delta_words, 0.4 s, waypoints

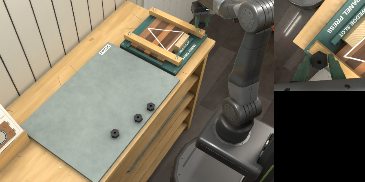R 295 1067 1158, -1 100 0, -98 0 -19, 35. Base. Camera 1175, 0 81 59, 100 0 0

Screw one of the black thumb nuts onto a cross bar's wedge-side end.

R left 1 down 6 near 1 close 10
